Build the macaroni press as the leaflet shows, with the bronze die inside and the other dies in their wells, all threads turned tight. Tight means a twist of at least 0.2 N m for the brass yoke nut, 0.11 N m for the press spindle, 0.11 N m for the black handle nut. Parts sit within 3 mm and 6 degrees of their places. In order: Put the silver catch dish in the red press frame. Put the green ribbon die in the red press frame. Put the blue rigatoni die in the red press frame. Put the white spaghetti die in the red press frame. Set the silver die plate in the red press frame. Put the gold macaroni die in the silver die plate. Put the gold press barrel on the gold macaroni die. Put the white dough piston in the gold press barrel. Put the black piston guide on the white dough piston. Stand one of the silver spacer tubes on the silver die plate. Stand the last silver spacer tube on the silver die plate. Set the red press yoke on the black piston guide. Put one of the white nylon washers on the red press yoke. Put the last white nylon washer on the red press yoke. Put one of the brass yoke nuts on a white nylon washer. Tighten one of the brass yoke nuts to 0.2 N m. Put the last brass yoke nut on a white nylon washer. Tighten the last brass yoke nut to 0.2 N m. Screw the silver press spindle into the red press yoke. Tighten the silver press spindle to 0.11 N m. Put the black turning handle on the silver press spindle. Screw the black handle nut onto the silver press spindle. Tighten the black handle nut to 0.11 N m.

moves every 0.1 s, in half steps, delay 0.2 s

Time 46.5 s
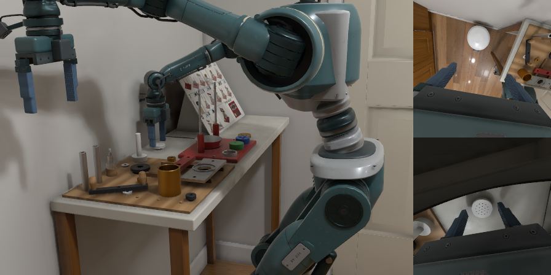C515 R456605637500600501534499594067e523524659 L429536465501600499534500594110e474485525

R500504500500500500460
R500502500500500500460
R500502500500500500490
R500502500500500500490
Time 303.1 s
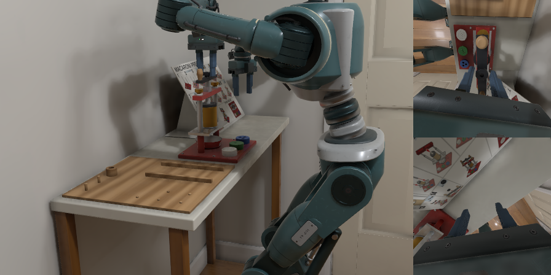C515 R533574696500600501575499566059e606515713 L499546628499600499406499534035e481494555

L500500500500392500500
L500500500500392500500
L500500500500394500500e509474497
L500500500500394500500
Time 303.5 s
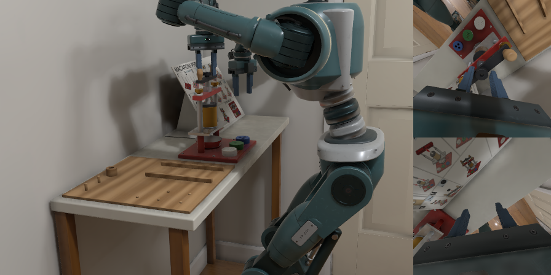C515 R533574696500600501575499566059e606515713 L499546628499600499407499464035e482491555

L500500500500394500500
L500500500500392500500
L500500500500392500500
L500500500500394500500
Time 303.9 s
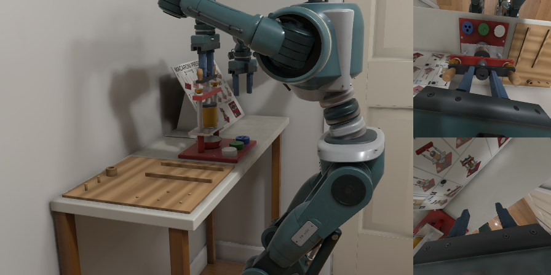C515 R533574696500600501575499566059e606515713 L499546628499600499472499404035e485485555

L500498500500394500500
L500500500500392500500
L500500500500394500500
L500500500500408500482
